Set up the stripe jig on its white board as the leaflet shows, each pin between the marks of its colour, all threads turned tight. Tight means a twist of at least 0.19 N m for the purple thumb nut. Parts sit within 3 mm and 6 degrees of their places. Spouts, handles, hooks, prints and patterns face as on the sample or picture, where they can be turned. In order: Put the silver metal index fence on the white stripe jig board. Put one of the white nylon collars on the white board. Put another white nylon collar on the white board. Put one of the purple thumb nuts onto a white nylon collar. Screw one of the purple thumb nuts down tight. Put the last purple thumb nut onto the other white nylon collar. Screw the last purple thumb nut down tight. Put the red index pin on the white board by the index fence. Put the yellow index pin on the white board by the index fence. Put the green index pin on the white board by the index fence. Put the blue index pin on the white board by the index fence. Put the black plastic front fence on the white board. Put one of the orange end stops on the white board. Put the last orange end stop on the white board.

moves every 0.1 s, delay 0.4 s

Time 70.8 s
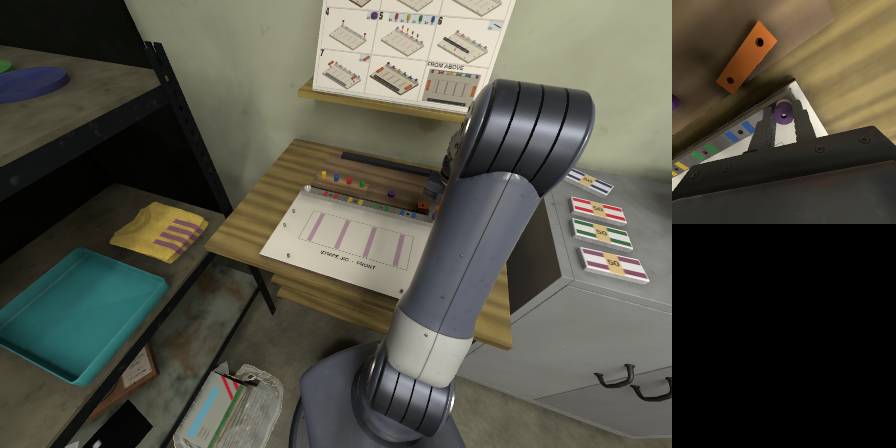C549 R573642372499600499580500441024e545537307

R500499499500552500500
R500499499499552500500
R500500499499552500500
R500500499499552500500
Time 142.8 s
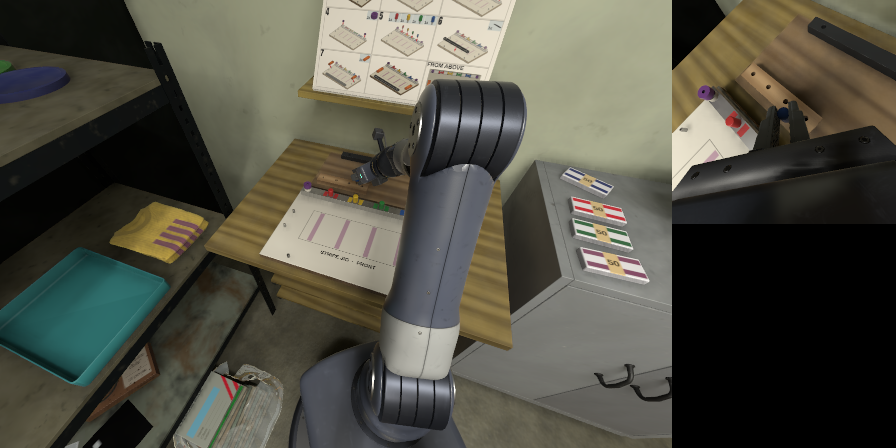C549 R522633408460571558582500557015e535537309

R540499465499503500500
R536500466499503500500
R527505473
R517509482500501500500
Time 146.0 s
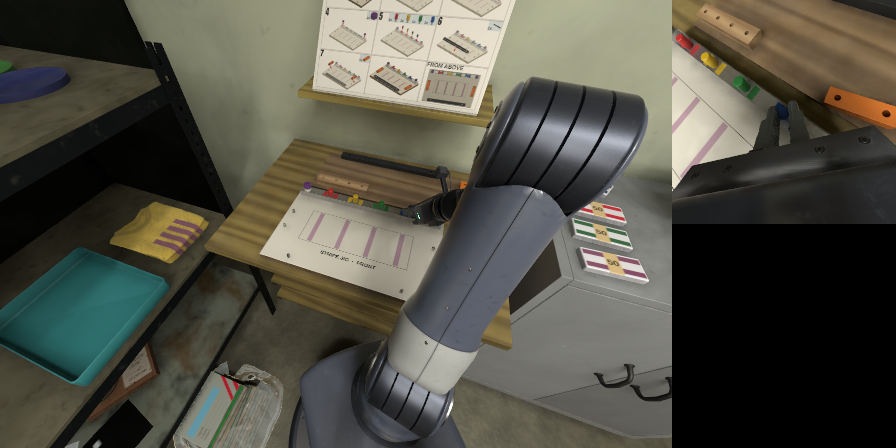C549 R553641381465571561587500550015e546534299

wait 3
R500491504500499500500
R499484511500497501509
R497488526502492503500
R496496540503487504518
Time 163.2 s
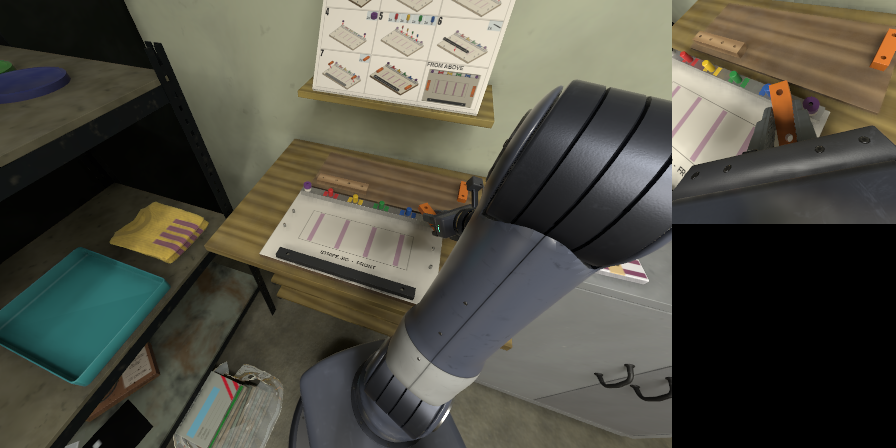C549 R564631366480563575596496529025e541529283

R503503481500518501500
R503504481500518501500
R502506480499517502500
R502509481499515503500
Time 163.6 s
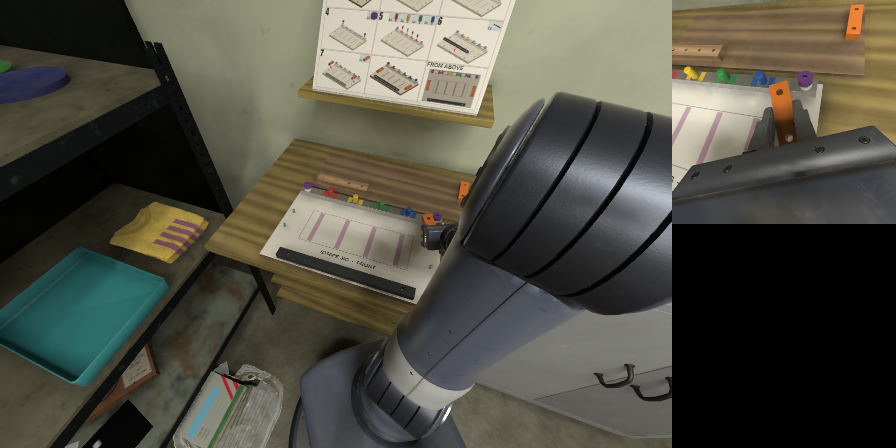C549 R564634357504563578600496499025e532527273

R501510484498512503500
R500509489498508502500
R500507494499504501500
R501505498500502501500
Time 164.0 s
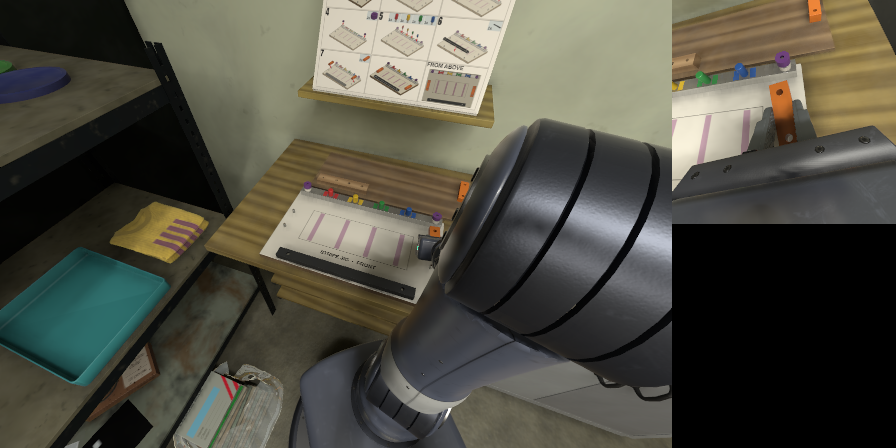C549 R564636349520564574597498476025e528527268

hold
hold
hold
hold
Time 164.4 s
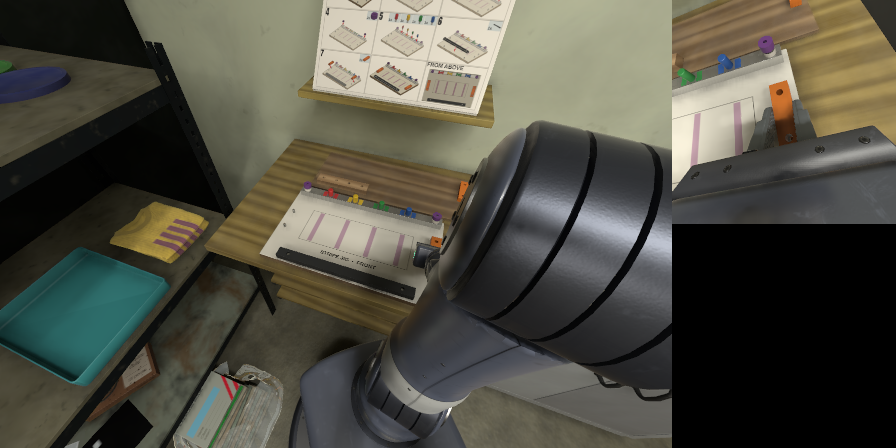C549 R564640344526566571594500466025e528527267

hold
R501500501
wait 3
R500502500
R500504500
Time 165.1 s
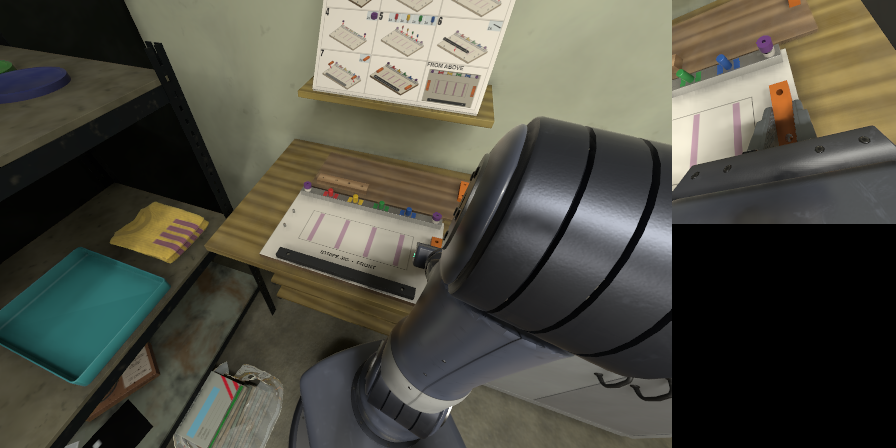C549 R565640345526566571594500466025e528527268

R500505500
R500504500
R500505500
R500505500
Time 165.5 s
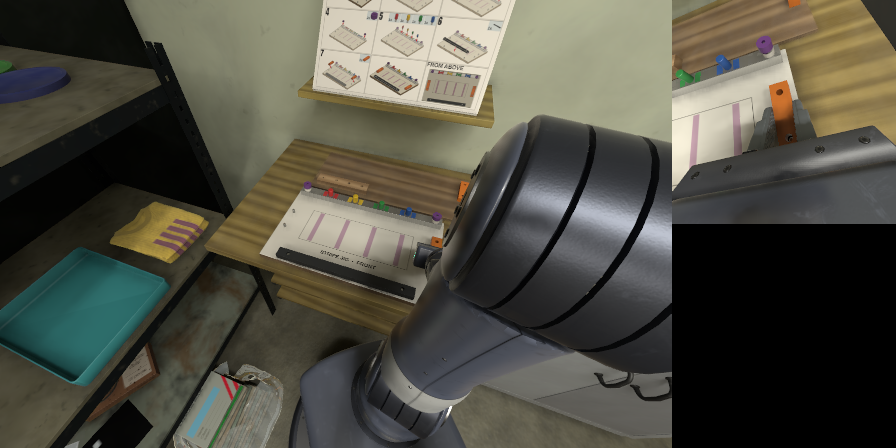C549 R565640345526566571594500466025e529527269

R500508501
R500510500
R500507500
hold
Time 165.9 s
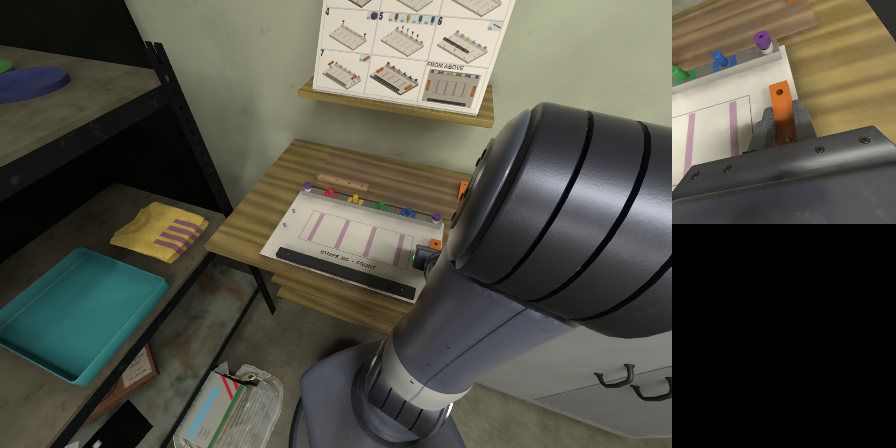C549 R565643345526566571594500466025e531527273

R500502500499500500500
hold
hold
R500501500500500500511
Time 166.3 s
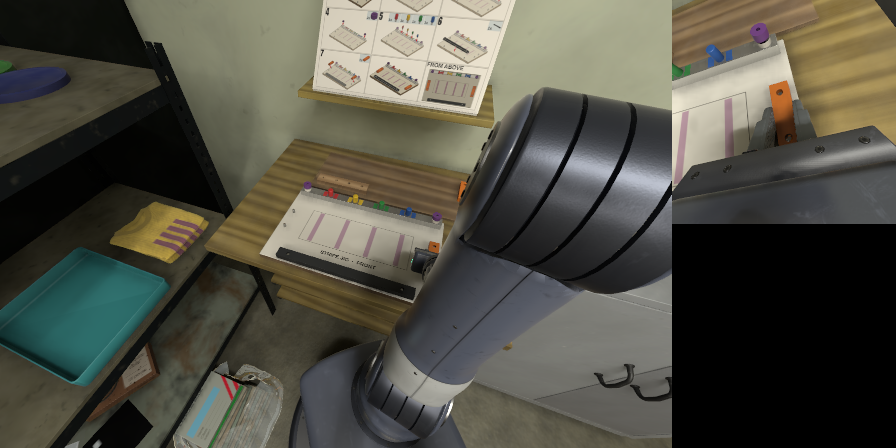C549 R565645345526566571594500466025e534528278

R500500500
hold
hold
hold
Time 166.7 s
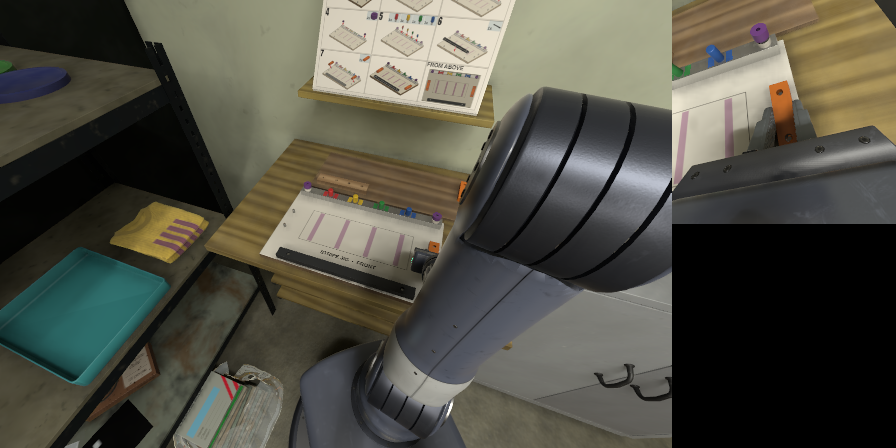C549 R565645345526565571594500466026e534528278

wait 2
R501493503
R503485506501500501506
R510479513502500502500
R519477521502501502500
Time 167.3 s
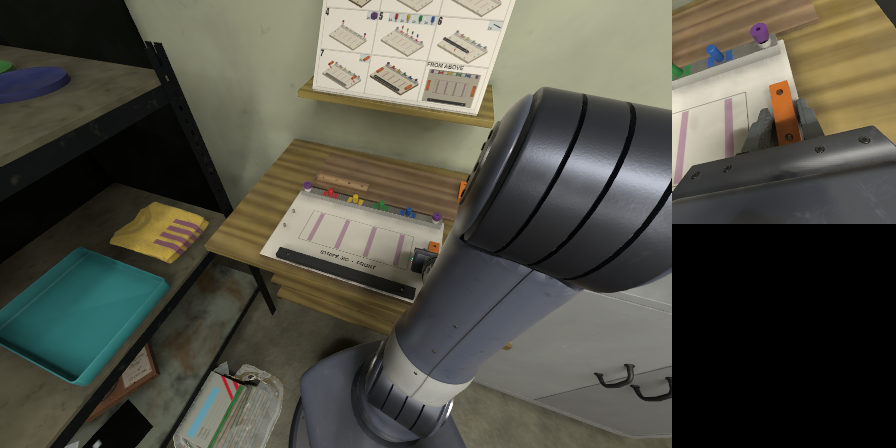C549 R565645345526566571594500466036e534528278

R526479528501502501500
R528483531500502501500
R527488532499502502500
R523493532499501502500
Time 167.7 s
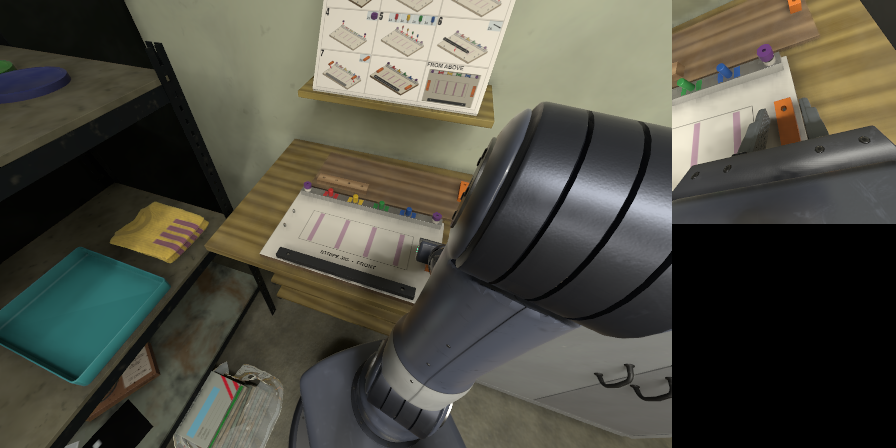C549 R568639349525565572594502466042e531527272

R519496532499500501500
R516499533498499501500
R516501534497499501500
R518503535497500501500
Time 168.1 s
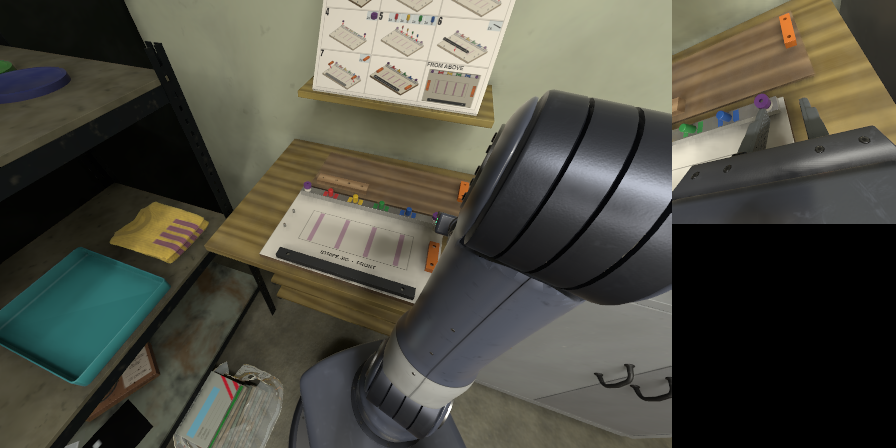C549 R581632365525566571593504463042e535528279

R520506535497501501500
R522507536497501501500
R523508539497500501500
R524509541497501501500
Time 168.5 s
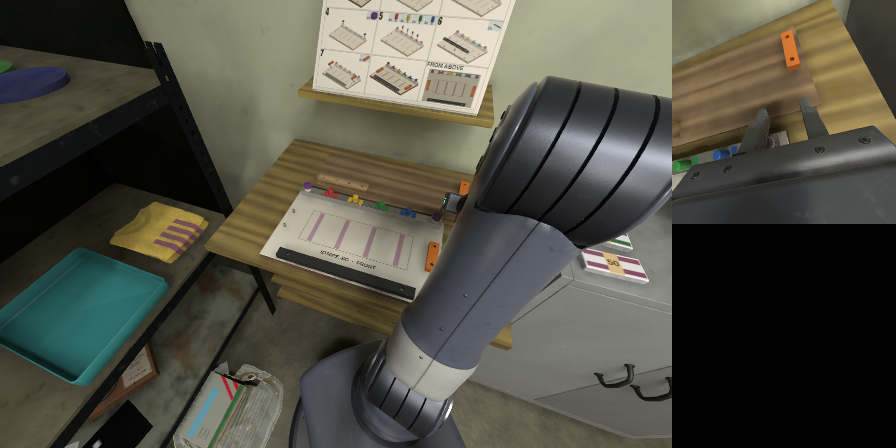C549 R587632378524568569593504464042e541530287

R524510540496502500500
R523509537496502499500
R518511529497502499500
R511511518498502499500
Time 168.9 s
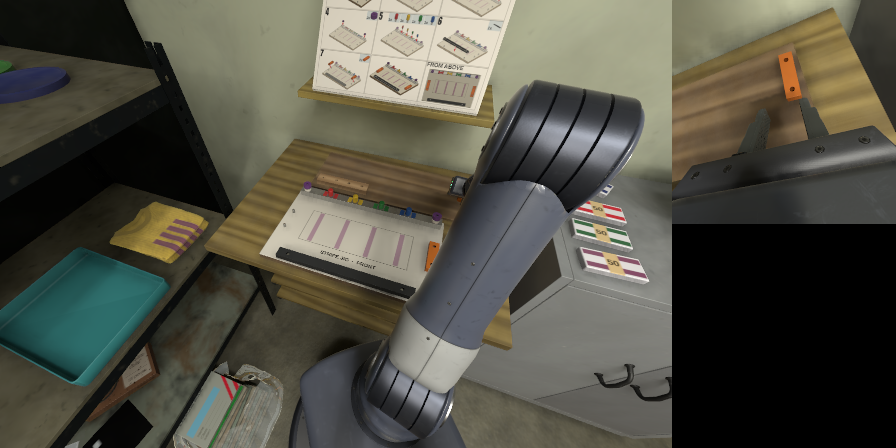C549 R598636395523572565593504463042e549536301

R504506508
hold
R500499499
hold
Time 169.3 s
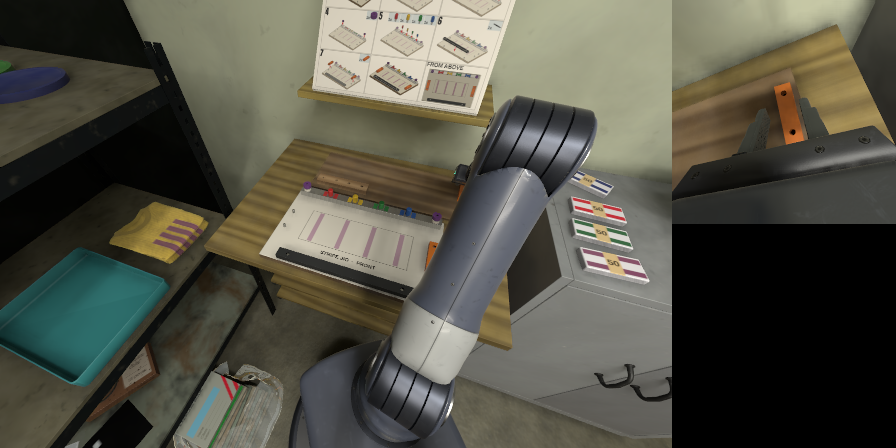C550 R606641409525576560592501460042e556545314

hold
hold
R499499499
R499498498
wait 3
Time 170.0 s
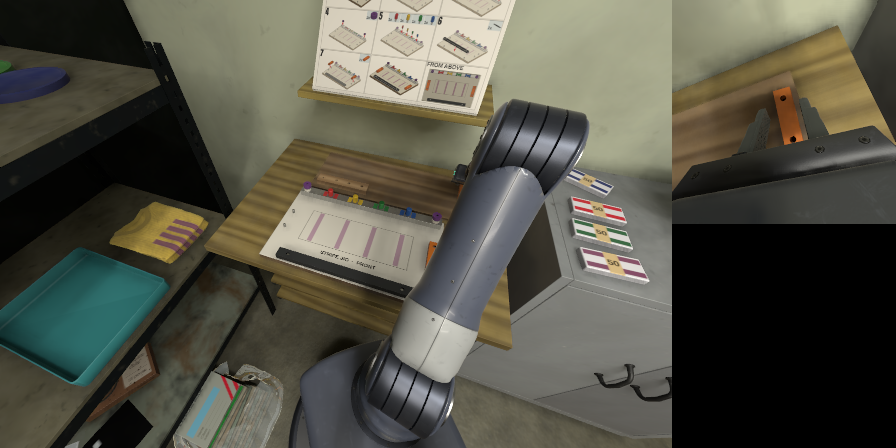C549 R607643410526576560591501459042e557547317

R500507500
R500513500500500499500
R500515500
R500511499
R500506499
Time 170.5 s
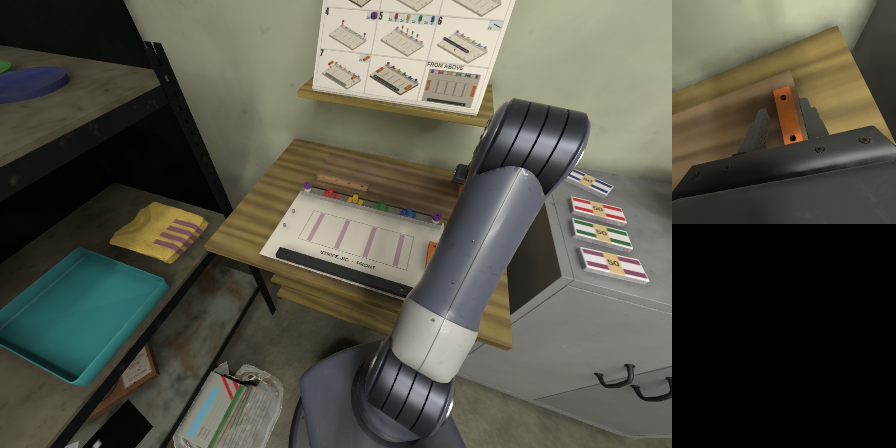C549 R607642410526576560591501459042e557546317

R500501499
hold
R500499499500500500460
R500499500500500500460
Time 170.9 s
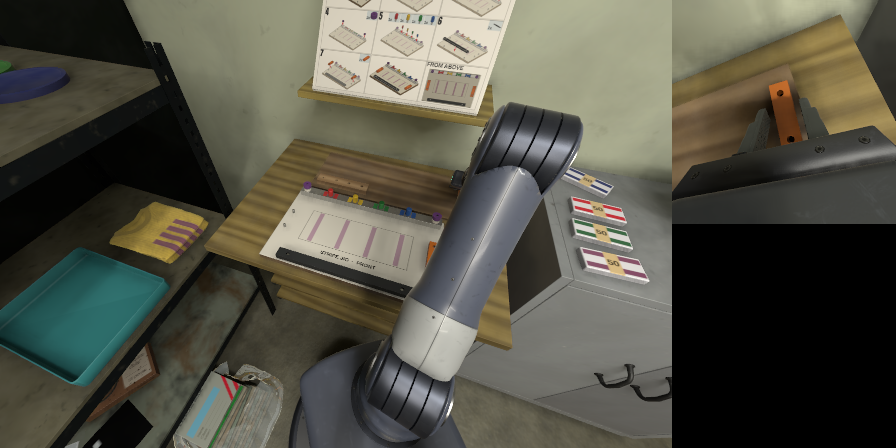C549 R607648410527576560591500459042e558549319

R500499500500500500460
hold
hold
hold
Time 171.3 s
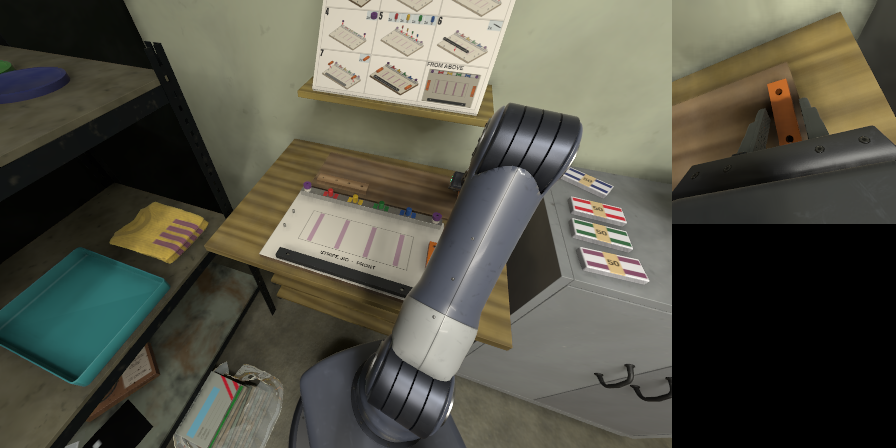C549 R607649410527575560591500459041e559549319

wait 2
R495491499
R489483497501499501500
R474479494503497501500
R460482490505495501500
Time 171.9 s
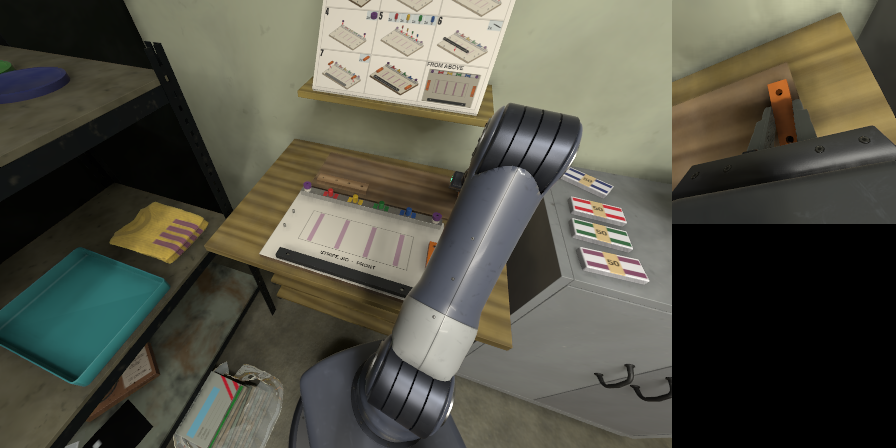C549 R607649410527576560591500459025e559549319

R452485488505495501500
R450487487505496501500
R450488487505497501500
R450488486505498500500
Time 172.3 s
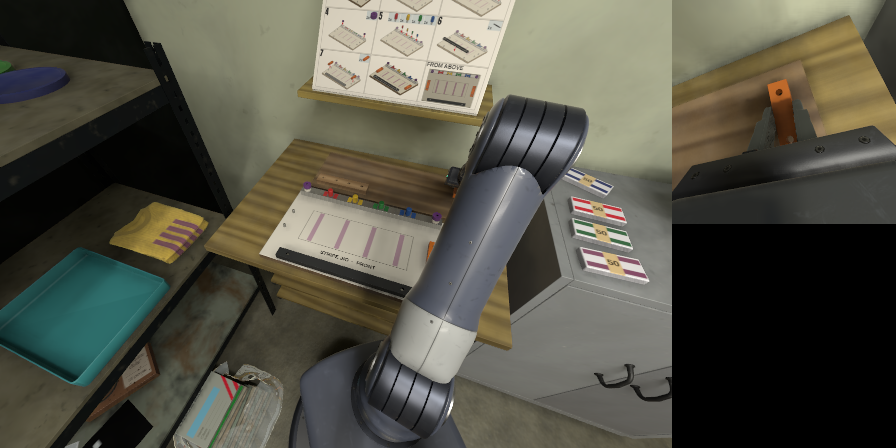C549 R596641408523573564593503463025e552543313

R451487486505498499500
R451487487504498500500
R451488489503498500500
R451490489502499500500
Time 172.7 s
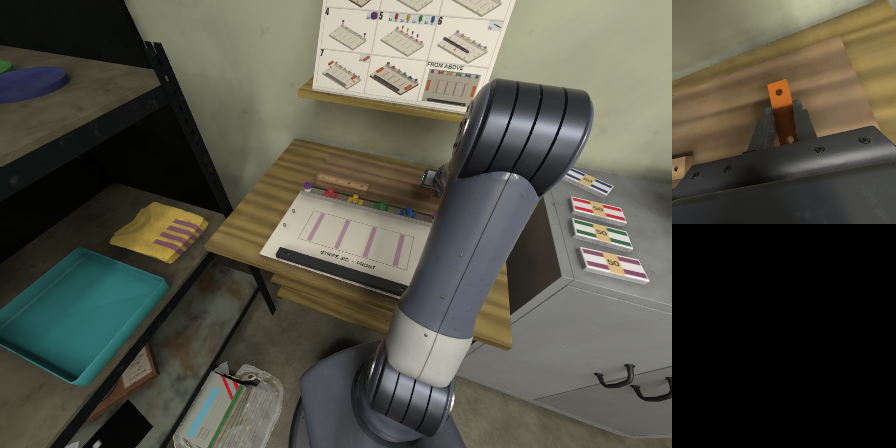C549 R574636402520568570594506468025e542536304

R451492489501499500500
R450494489
R449497488498500500500
R450500488497500501500
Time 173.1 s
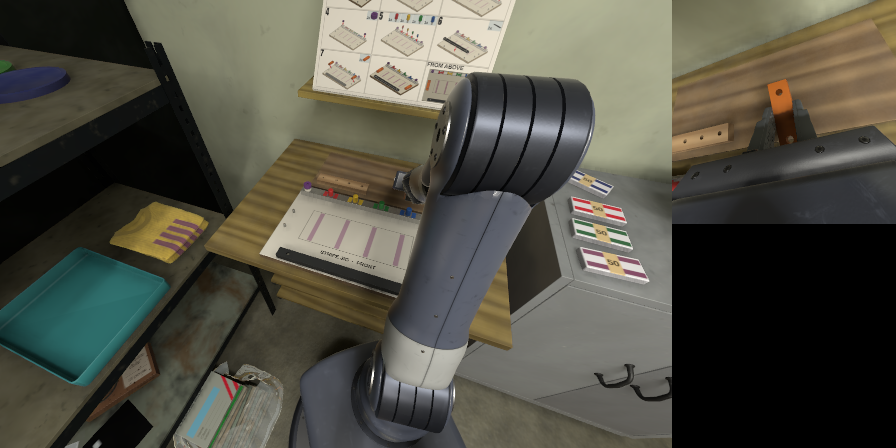C549 R556631398519564574595506470025e535532298

R449503488497500501500
R449505489496501500500
R449506489496501500500
R449507490496501500500
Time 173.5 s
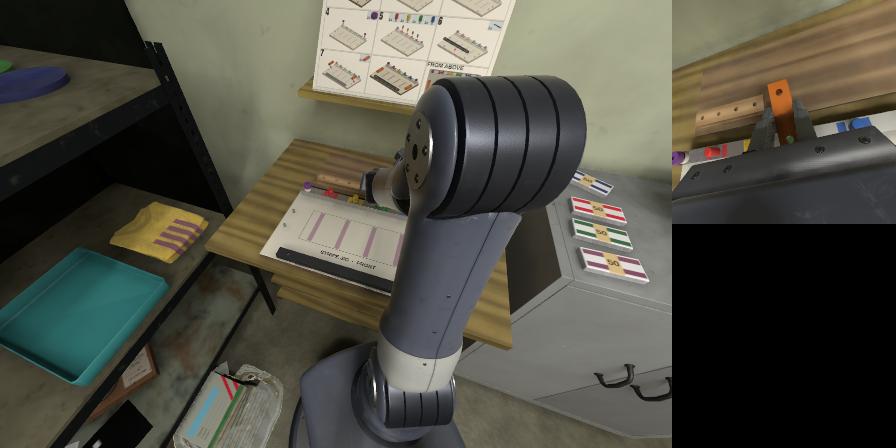C549 R533629393519565574595505470025e528530291

R449506491496501500500
R448507491496501500500
R449507491496501500500
R449507492496501500500
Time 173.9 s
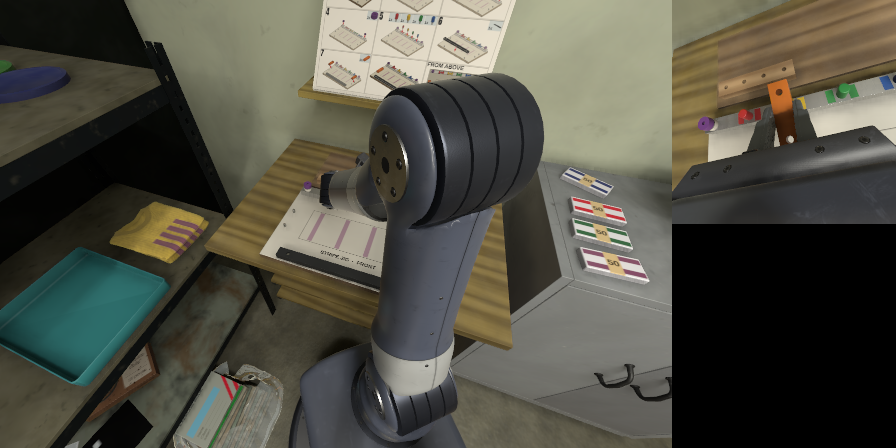C549 R508632388521569569595503468025e519531292

R450509492497501500500
R452511491497501500500
R463511492
R477511495499500501500
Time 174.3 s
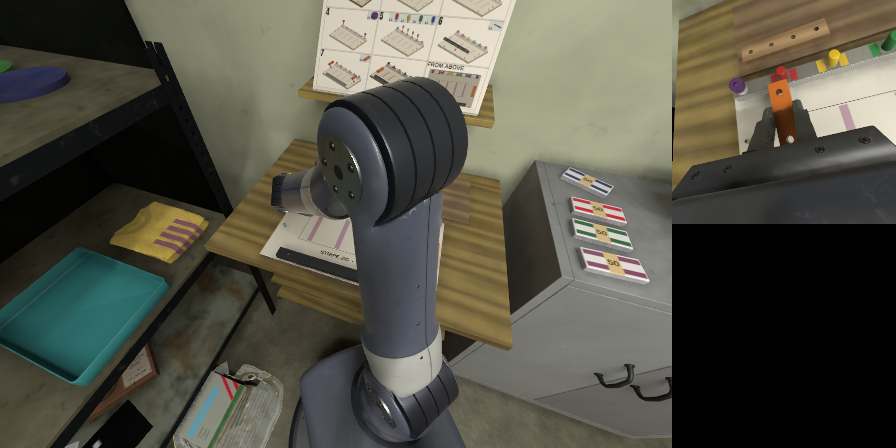C549 R485635384523573564594500466025e508534296

R490507498499500501500
R497502499
hold
hold
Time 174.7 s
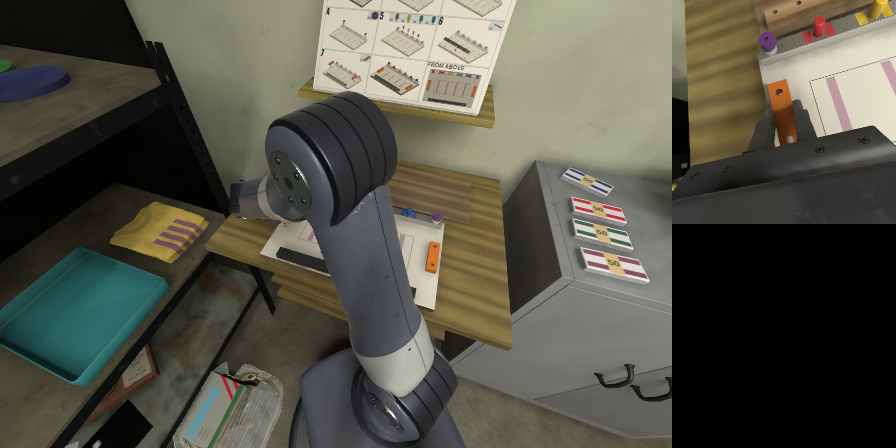C549 R469639381524575562594499465025e500537299

hold
hold
R502499500
R503499501
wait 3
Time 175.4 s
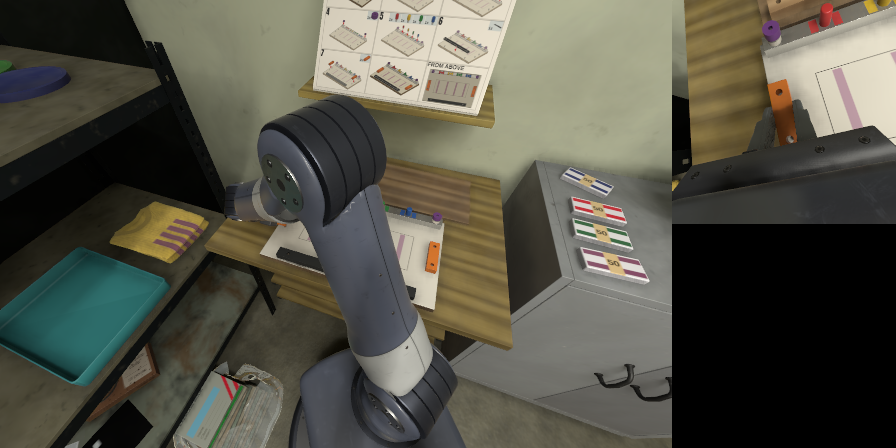C549 R467641381523575561594499465025e498539300

R500501499
R500503499
R501505499
R501504499
R501504500
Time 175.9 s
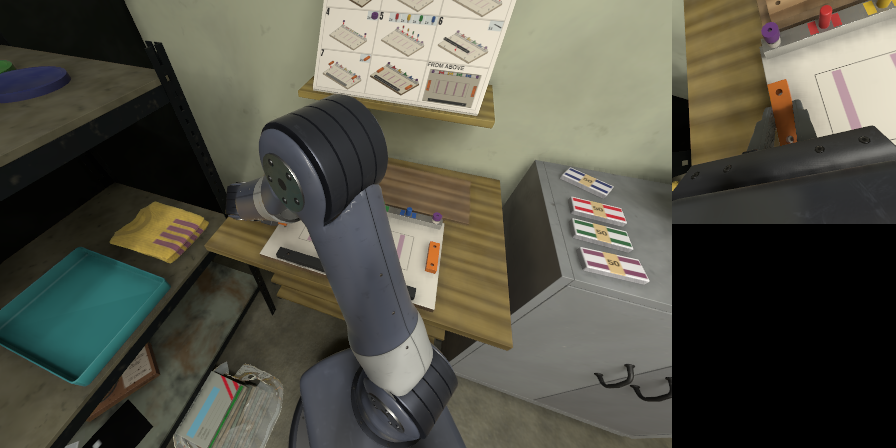C549 R468641381523575561594499465025e498539300

R501505500
R501507499
R501509499
R501506500
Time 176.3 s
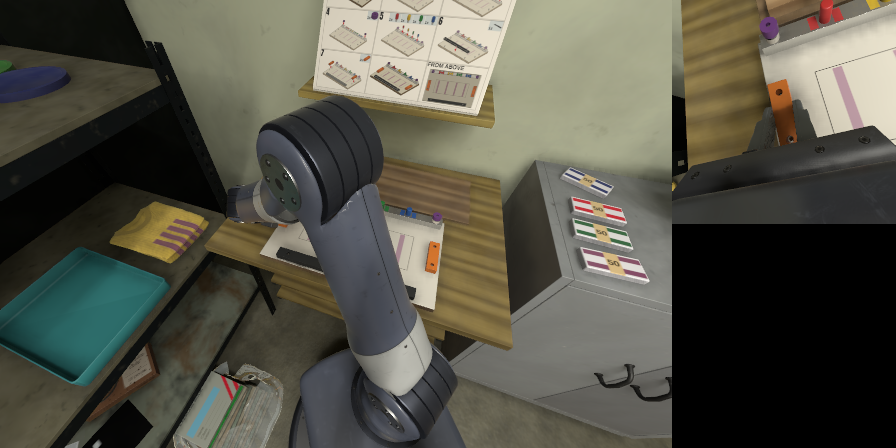C549 R468643381523575561594499465025e497539301

hold
hold
R501500500500500500511
R501499499
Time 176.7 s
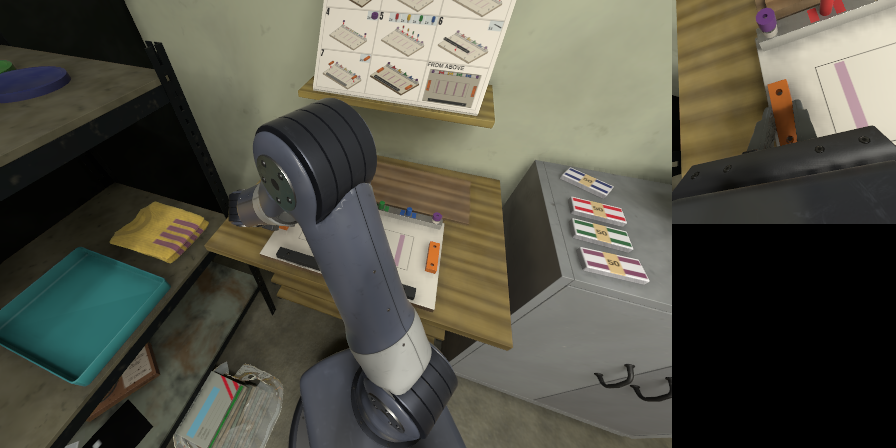C549 R468646381523575561594499465025e496540302

hold
hold
hold
hold
hold
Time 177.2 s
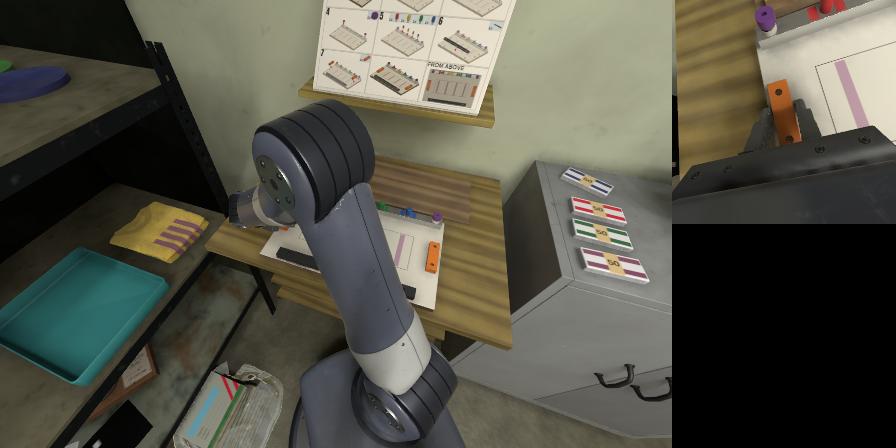C549 R468646381524575561594499465036e495540302

R500489499
R500478497501500500511
R497466488
R493460478500501500518
R491458471
R490461470500500500514
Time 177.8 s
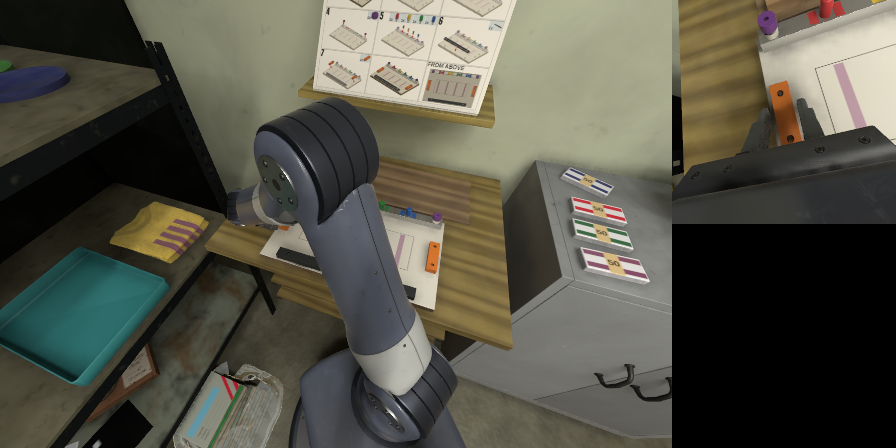C549 R468643380523575562594499465036e496540301

R492471476
R495480483499500500500
R498489491
hold
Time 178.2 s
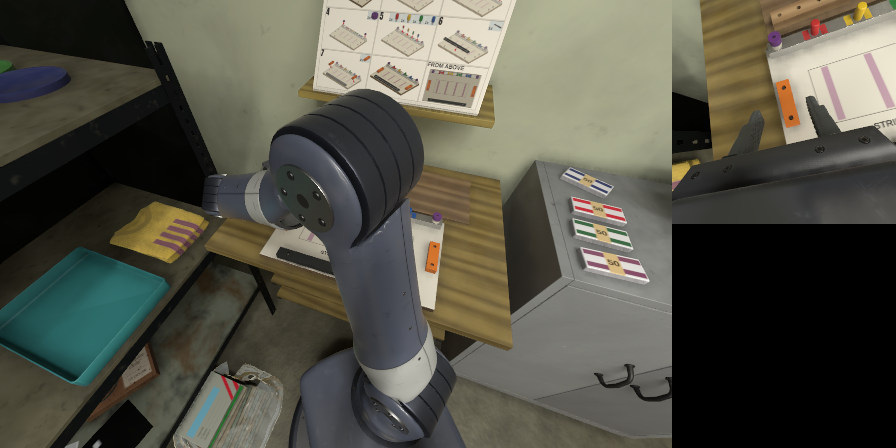C549 R464626371524575562594499465063e503534291

hold
hold
hold
hold
